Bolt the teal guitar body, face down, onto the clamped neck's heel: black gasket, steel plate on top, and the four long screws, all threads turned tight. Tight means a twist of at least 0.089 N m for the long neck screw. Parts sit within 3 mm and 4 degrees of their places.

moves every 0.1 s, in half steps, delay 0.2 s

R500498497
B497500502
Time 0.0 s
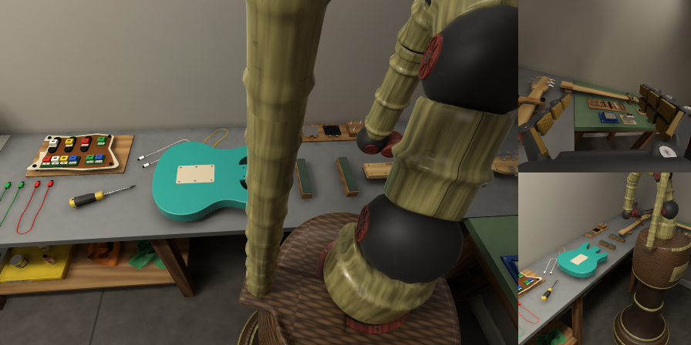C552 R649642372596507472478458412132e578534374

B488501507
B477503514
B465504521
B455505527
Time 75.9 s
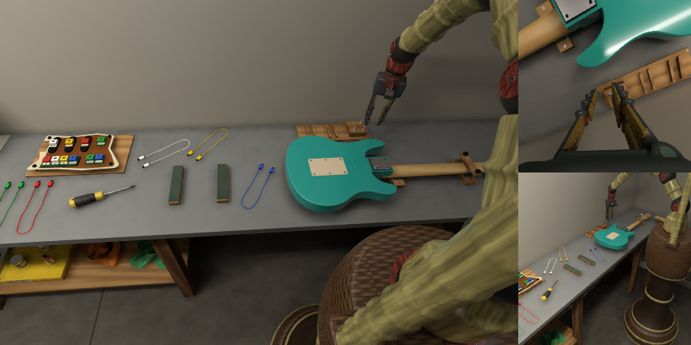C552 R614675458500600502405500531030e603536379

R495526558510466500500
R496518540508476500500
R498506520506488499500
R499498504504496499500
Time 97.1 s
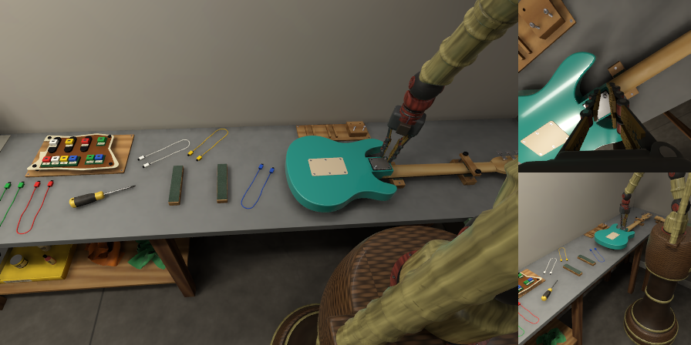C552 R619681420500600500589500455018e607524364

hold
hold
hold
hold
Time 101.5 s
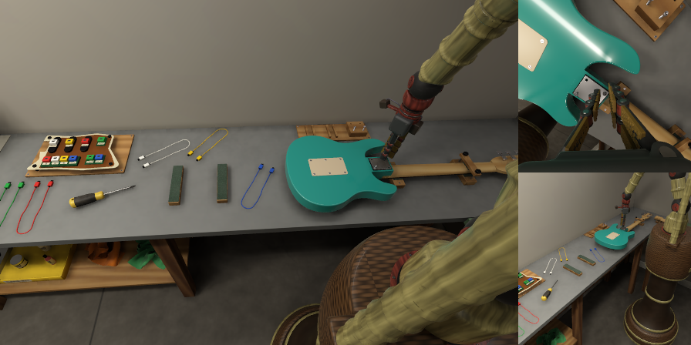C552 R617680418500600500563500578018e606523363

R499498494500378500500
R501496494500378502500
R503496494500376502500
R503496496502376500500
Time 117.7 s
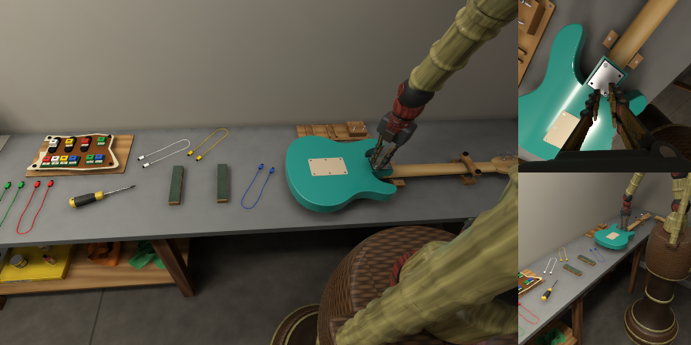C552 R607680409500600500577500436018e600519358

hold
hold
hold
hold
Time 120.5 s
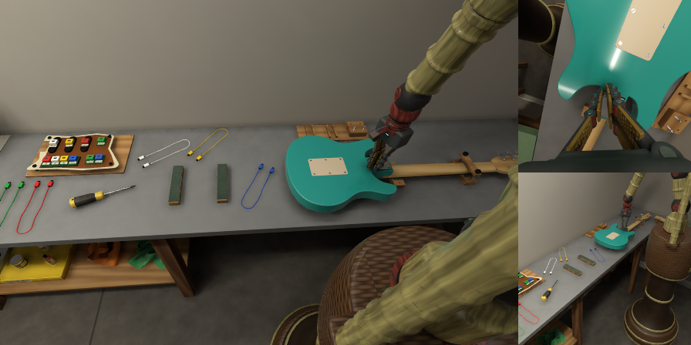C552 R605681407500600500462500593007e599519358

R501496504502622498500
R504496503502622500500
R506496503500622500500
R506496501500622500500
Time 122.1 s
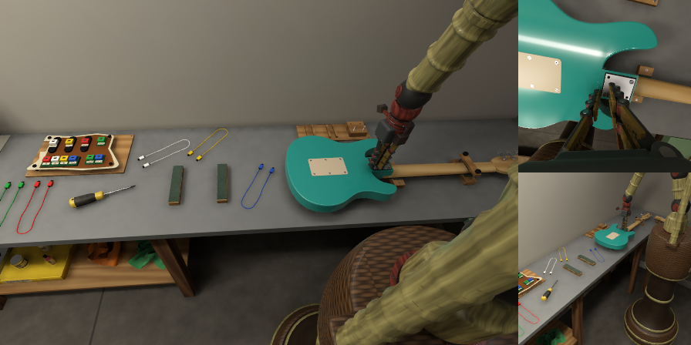C552 R606680408500600500592500540018e599519359

R499498496500378502500
R501498494500378502500
R501496494500378500500
R501496494500378500500
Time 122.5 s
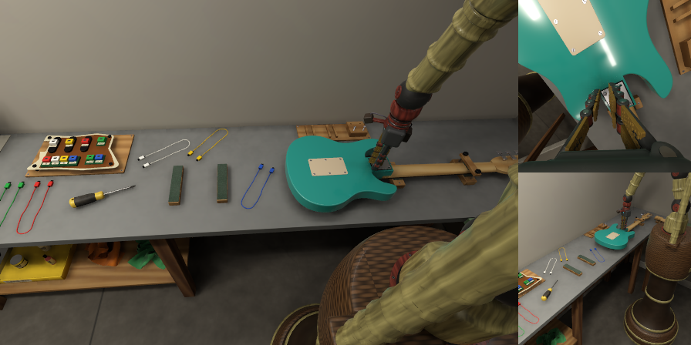C552 R605680407500600500526500597018e599519358

R503496494500378500500
R503498494500378502500
R505498497500376502500
R504496499502376500500
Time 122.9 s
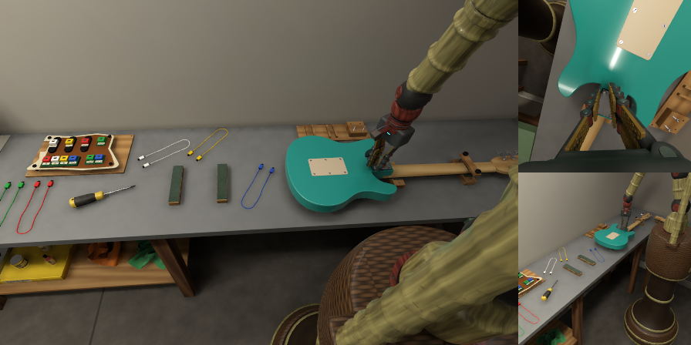C552 R606680407500600500441500580018e599519358

R504496499502378500500
R505496497500378500500
R504498499500378500500
R502498500500378500500
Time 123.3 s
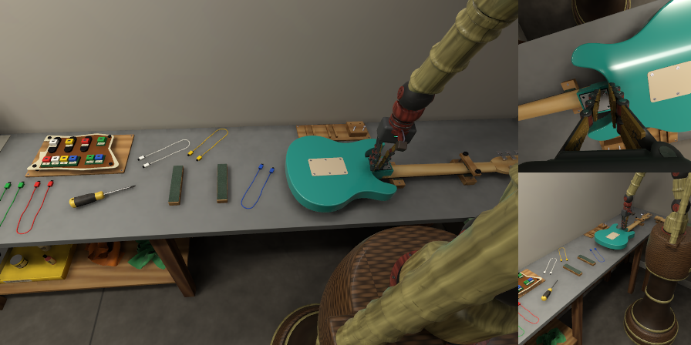C552 R606680407500600501401500514018e600519357

R502498500500378500500
R502496502500378500500
R502496502502378500500
R500496502502378500500
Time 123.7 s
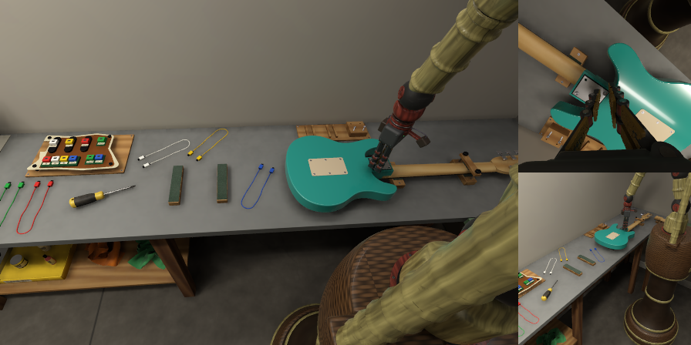C552 R607680407500600500435500424018e600519358

R500498500500378500500
R500498502500376500500
R499500504500376500500
R499500504500378500500
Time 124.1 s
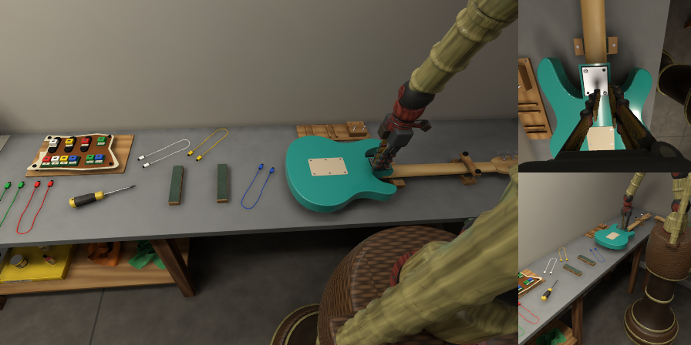C552 R607680408500600500508500400018e600519358

R497500504500386500483
R498500502502428502500
R500498498
R503496496500496500500
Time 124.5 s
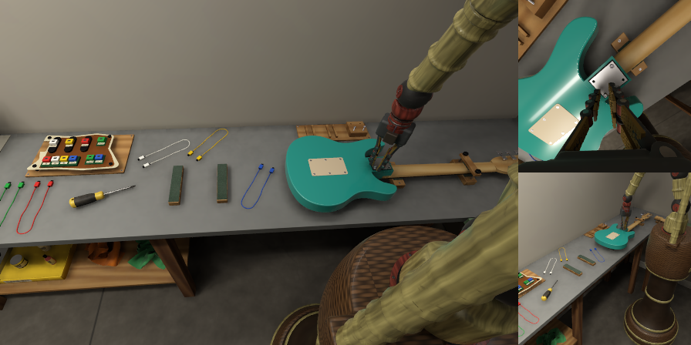C552 R607681409500600500583500444018e600520359

hold
hold
hold
hold
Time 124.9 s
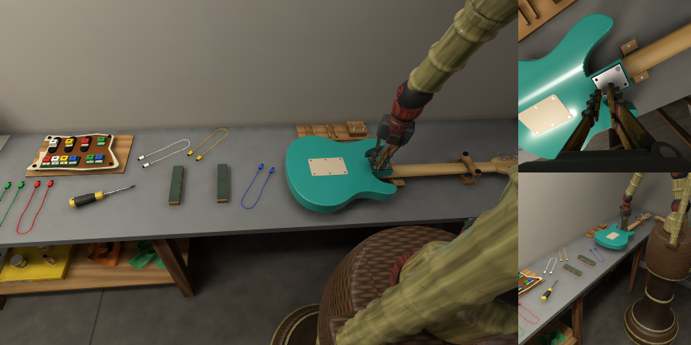C552 R607681409500600500593500463011e600520359

hold
hold
hold
hold
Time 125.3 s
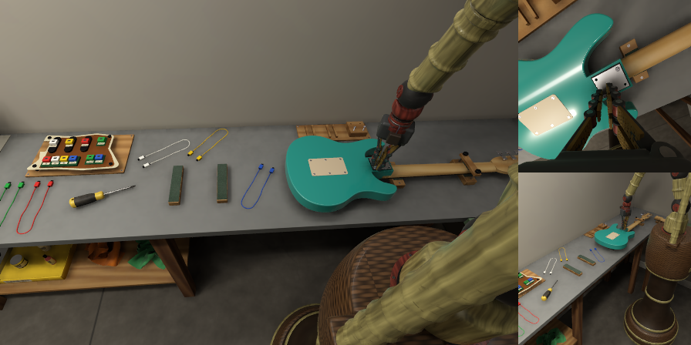C552 R607681409500600500593500463008e600520359

R500498498500550500500
R503500496500600500500
R503500494500622500500
R503500493500624500500
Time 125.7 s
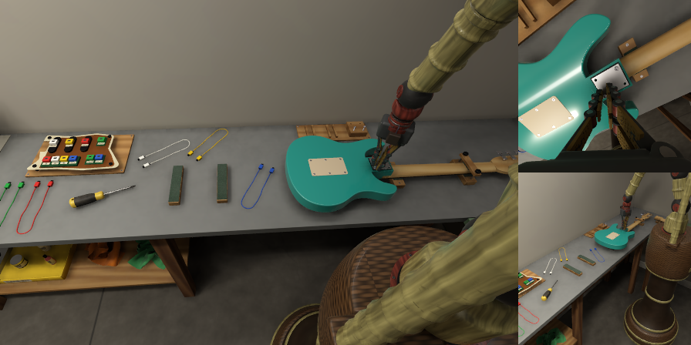C552 R607681409500600500587500451007e600520359

R502500492500624498500
R500500492500624498500
R497500493500624500500
R497500493500624500500
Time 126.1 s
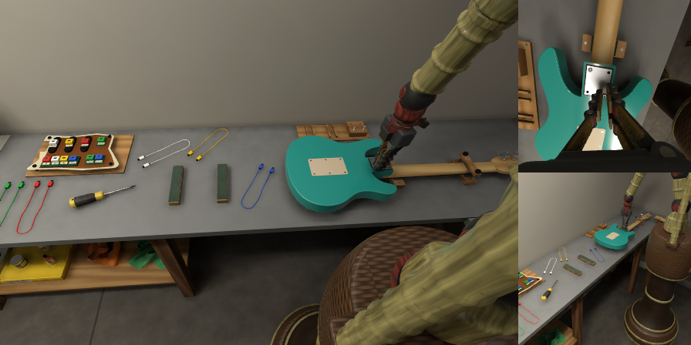C552 R608681408499600500528500404007e601520359

R495498493500624500500
R495498495500622500500
R494498497500622502500
R494498497500624500500
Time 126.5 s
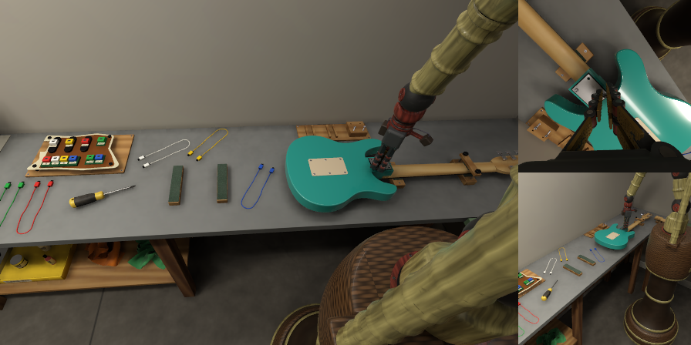C552 R608681406500600500433501425007e600519358

R494498499500624500500
R494498501502624500500
R494498501502624500500
R493498503500624500500
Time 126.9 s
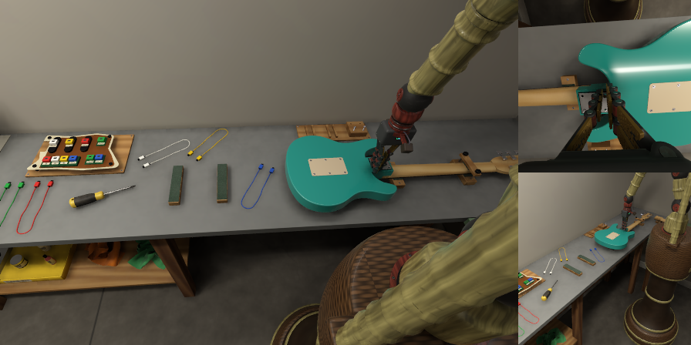C552 R606681406501600500400501494008e600519358

R495498503500622500500
R497498504502622500500
R497498504502622500500
R499498504502622500500
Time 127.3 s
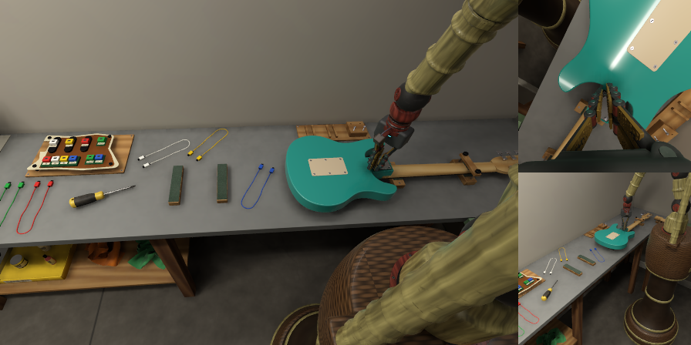C552 R605681406500600499434501575008e599519358

R501498504500622500500
R501498504500622500500
R503498505500622498500
R504498503500622498500
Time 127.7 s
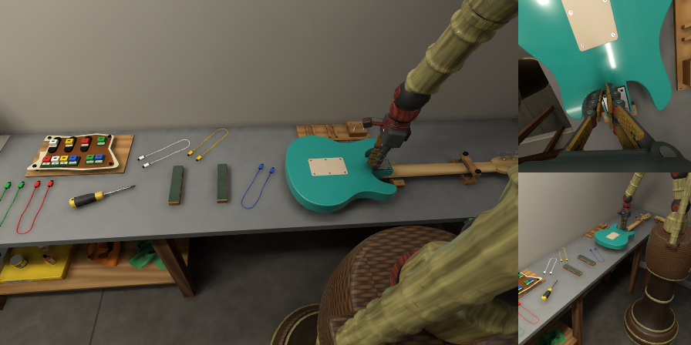C552 R605681408500600500528500596008e599520359

R506498501500622498500
R506498501500616500510
R502498498500574500500
R500498498
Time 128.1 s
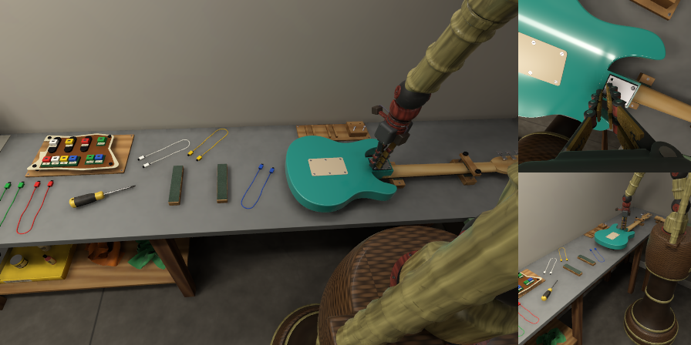C552 R606681409500600500592500538008e599520359

R498498498500504498500
hold
hold
R500496498502490500500
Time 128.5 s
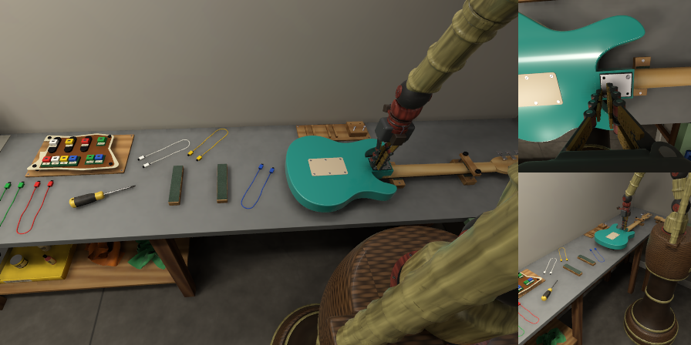C552 R606681409500600500600500506009e600520359

R499492494502450500500
R500488492500406500500
R498490491500382500500
R497494493500378502500
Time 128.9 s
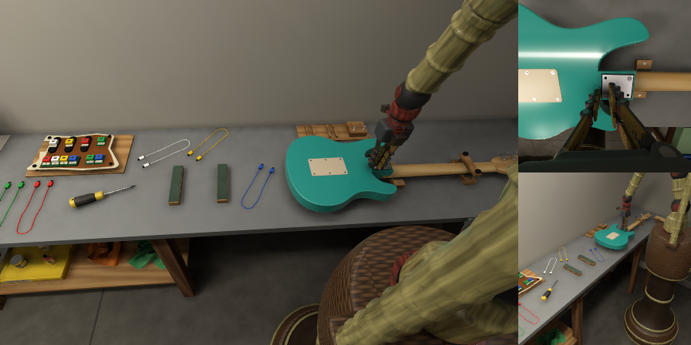C552 R606681409500600500598500521018e599520359

R499498496500378502500
R501498496500378500500
R501498494500376500500
R501496494500376500500
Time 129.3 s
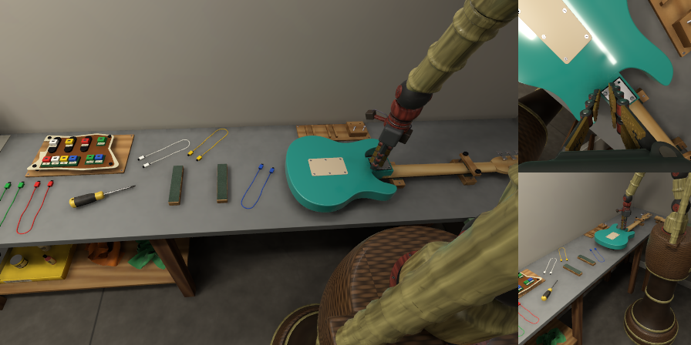C552 R605680408500600500547500588018e599519358

R501496494500378500500
R503496494500378500500
R503496496500378502500
R505496497500378502500
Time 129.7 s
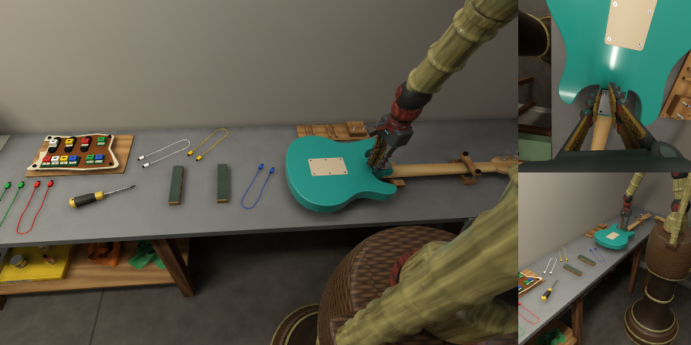C552 R605680407500600500460500591018e599519358

R505498497500378500500
R505498497502378500500
R502498498502378500500
R504496499500378500500
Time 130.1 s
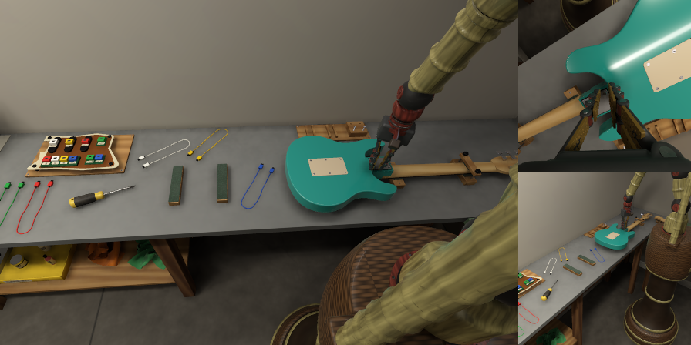C552 R606680407500600500403500525018e600519358

R504496501500376500500
R502496502500378500500
R502498502500378500500
R502498502500378500500
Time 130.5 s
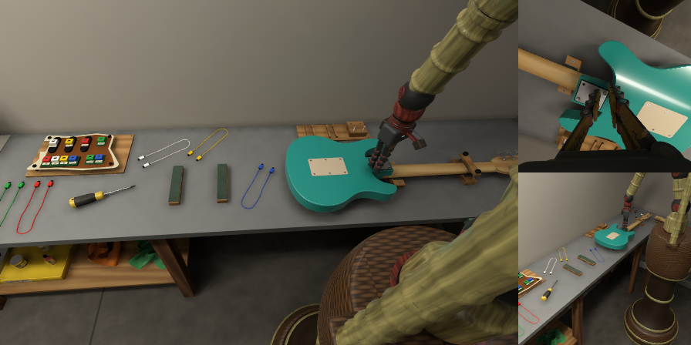C552 R607680407500600500420500440018e600519358

R500498502500378500500
R500496502502378500500
R500498502502378500500
R500502502500378500500
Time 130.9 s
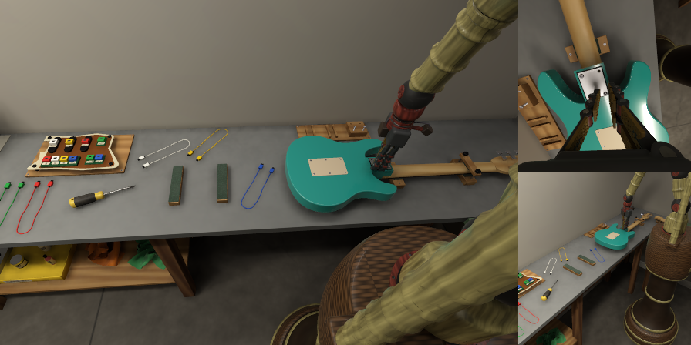C552 R607680408500600500497500400018e600519358

R500504502500376500500
R497502504500386500482
R498500502500428500500
R500498498500472500500
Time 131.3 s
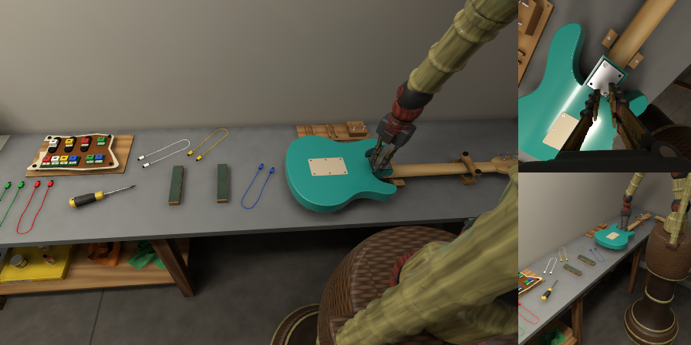C552 R607681409500600500576500435018e600520359

hold
R500496498
hold
hold
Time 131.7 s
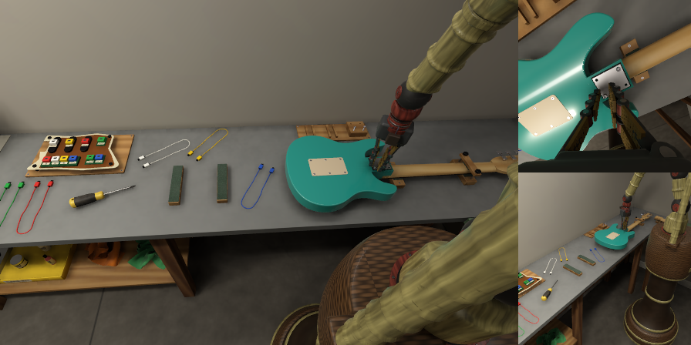C552 R607681409500600500593500463018e600520359

hold
hold
hold
hold
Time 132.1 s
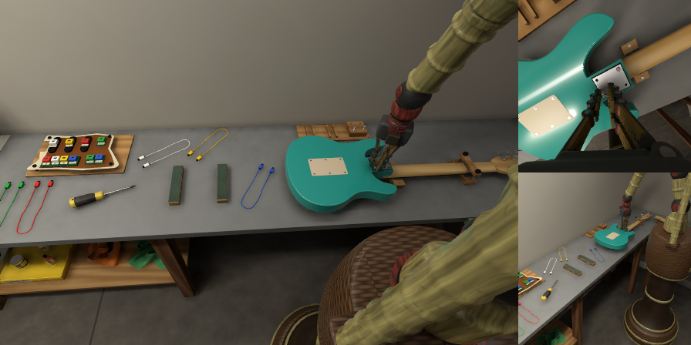C552 R607681409500600500593500463013e600520359

hold
hold
hold
R501496496500550500500
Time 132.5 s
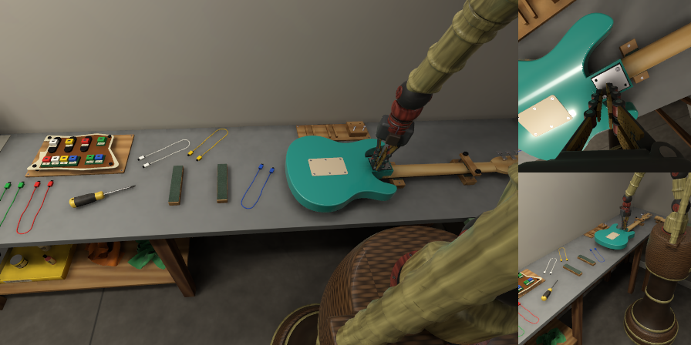C552 R607682409500600500593500463008e600520359

R503496494500600500500
R503496494500622500500
R501496494500624500500
R502496492500624500500
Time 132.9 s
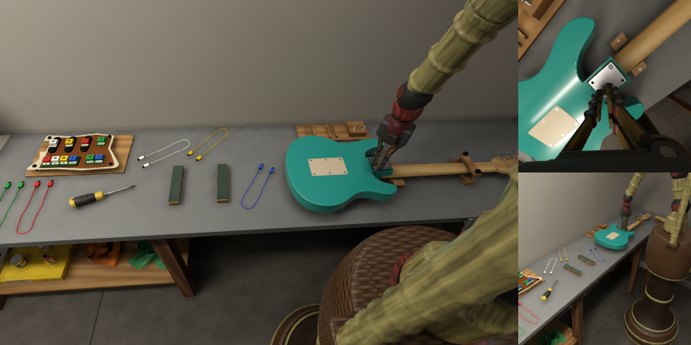C552 R607682409500600500582500442007e600520359

R499496494500624500500
R497496493500622500500
R497496493500622500500
R495496495500624500500
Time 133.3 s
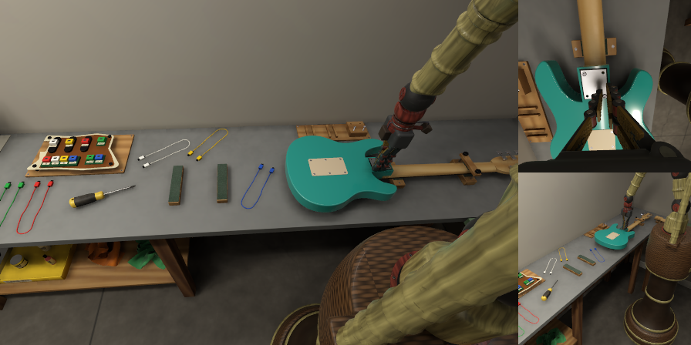C552 R608682407500600500494500400007e601520359

R495496495500624500500
R493496497500622500500
R492496498500622500500
R492496498500622500500
